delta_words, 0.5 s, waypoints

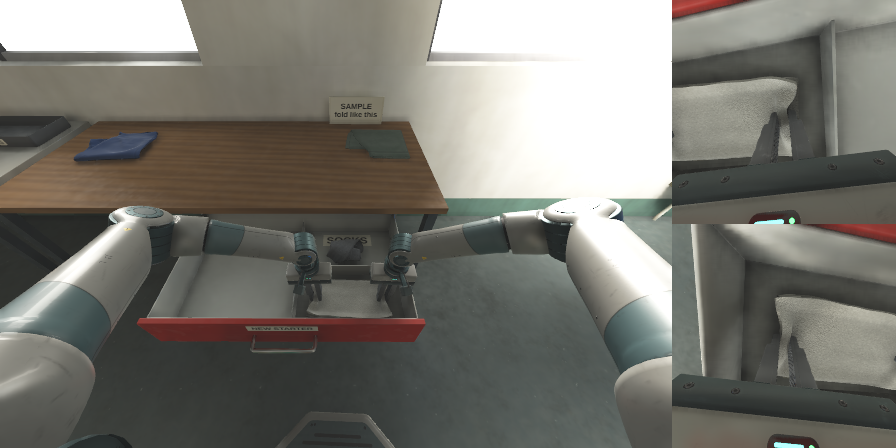R 157 776 403, -7 100 0, -100 -7 1, 14. L -68 776 405, 7 100 0, -100 7 1, 16. Base. Head 2 46. Camera 1444, 0 72 69, 100 0 0

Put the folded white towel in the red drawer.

R right 8 up 2 tipaway 0 open 38 L left 8 up 2 tipaway 0 open 36 B500500500 E501500
